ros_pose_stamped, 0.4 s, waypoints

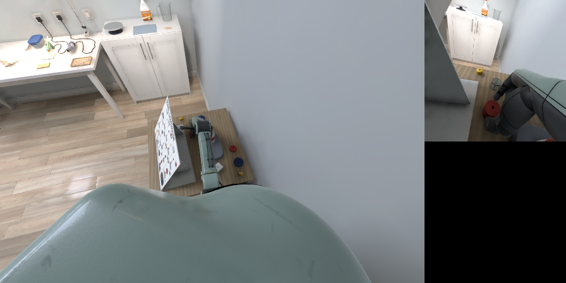R 493 482 793, -17 28 -95, 86 52 0, 28, tips 19 23 148, 20 90 150, 8 52 89, -13 48 79. Base. Head 35 58. Camera 87 40 1609, 44 30 -85, 57 -82 0
pose: {position: {x: 0.4931, y: 0.4825, z: 0.7925}, orientation: {x: -0.485, y: -0.859, z: -0.080, w: 0.143}}
gripper: {position: 0.0282}
thumb: {thumb_x: 0.0194, thumb_y: 0.0234, thumb_z: 0.1482}
index: {index_x: 0.0198, index_y: 0.0895, index_z: 0.1496}
middle: {middle_x: 0.0082, middle_y: 0.0519, middle_z: 0.0888}
ring: {ring_x: -0.0134, ring_y: 0.0484, ring_z: 0.0792}
base: {forward: 0.0000, left: 0.0000, turn_left: 0.000}
head: {pan: 0.610, tilt: 1.011}

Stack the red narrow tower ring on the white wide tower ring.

pose: {position: {x: 0.4930, y: 0.4835, z: 0.7873}, orientation: {x: -0.486, y: -0.858, z: -0.082, w: 0.142}}
gripper: {position: 0.0262}
thumb: {thumb_x: 0.0191, thumb_y: 0.0259, thumb_z: 0.1484}
index: {index_x: 0.0195, index_y: 0.0862, index_z: 0.1500}
middle: {middle_x: 0.0082, middle_y: 0.0520, middle_z: 0.0901}
ring: {ring_x: -0.0134, ring_y: 0.0484, ring_z: 0.0804}
base: {forward: -0.0001, left: 0.0000, turn_left: 0.000}
head: {pan: 0.609, tilt: 1.011}
